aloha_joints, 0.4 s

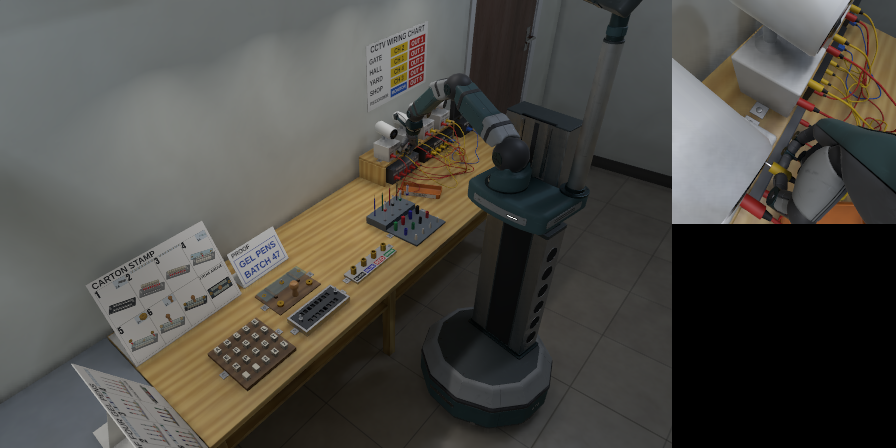R joints 104 63 69 36 76, -66 -653 129, 56 -17 -81, -83 -12 -55, 0, tips 19 36 106, 21 56 109, 7 45 63. Torso joints 740. Base. Camera 1312 837 1243, -45 -67 -59, -81 59 -6
[1.816, 1.097, 1.202, 0.629, 1.323, 0.00, 0.019, 0.036, 0.106, 0.021, 0.056, 0.109, 0.007, 0.045, 0.063, 0.740, 0.000, 0.000, 0.000]

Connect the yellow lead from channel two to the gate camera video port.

[1.818, 1.106, 1.186, 0.634, 1.320, 0.00, 0.020, 0.042, 0.103, 0.021, 0.046, 0.103, 0.007, 0.045, 0.063, 0.740, 0.000, 0.000, 0.000]
